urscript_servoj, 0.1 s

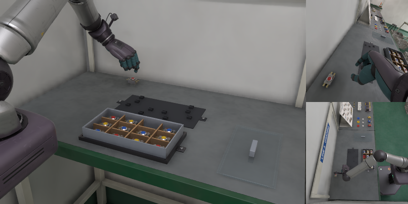R joints 2 59 25 65 113 -73 -33, 705 -8 99, 32 -5 -94, -15 -99 0, 17, tips 15 24 125, 15 69 126, 6 43 74, -10 40 66, -21 39 60. Torso joints 691. Camera -325 -510 501, 84 33 -43, 37 -93 0
servoj([0.0301, 1.0350, 0.4316, 1.1407, 1.9700, -1.2816, -0.5806])
rq_move(210)
set_thumb([0.015, 0.024, 0.125])
set_index([0.015, 0.069, 0.126])
set_middle([0.006, 0.043, 0.074])
set_ring([-0.010, 0.040, 0.066])
set_little([-0.021, 0.039, 0.060])
set_torso([0.691])

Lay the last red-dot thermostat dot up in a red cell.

servoj([-0.0748, 1.2556, 0.4312, 0.7292, 1.9720, -1.3835, -0.7082])
set_index([0.015, 0.068, 0.125])
set_middle([0.006, 0.044, 0.074])
set_ring([-0.010, 0.040, 0.065])
